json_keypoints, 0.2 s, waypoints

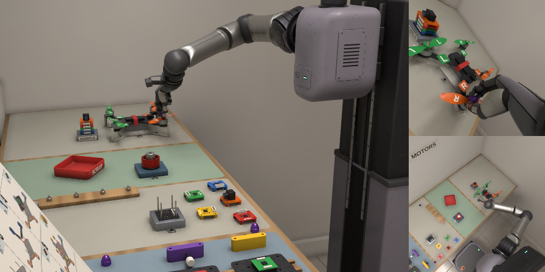R 373 -426 75, 1 0 -100, 8 -100 0, 10, tips 13 29 103, 20 51 105, 5 53 105, -8 37 47. Base. Camera 725 1151 523, -28 -91 -31, -96 30 -1
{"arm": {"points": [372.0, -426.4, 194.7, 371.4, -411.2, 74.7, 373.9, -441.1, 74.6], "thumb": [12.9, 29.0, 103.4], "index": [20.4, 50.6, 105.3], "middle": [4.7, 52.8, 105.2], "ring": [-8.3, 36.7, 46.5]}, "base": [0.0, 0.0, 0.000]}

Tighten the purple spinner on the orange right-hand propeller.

{"arm": {"points": [371.5, -427.4, 195.7, 373.0, -418.1, 75.7, 368.5, -437.6, 75.8], "thumb": [14.1, 36.9, 101.4], "index": [18.4, 45.5, 103.2], "middle": [4.5, 46.0, 103.0]}}
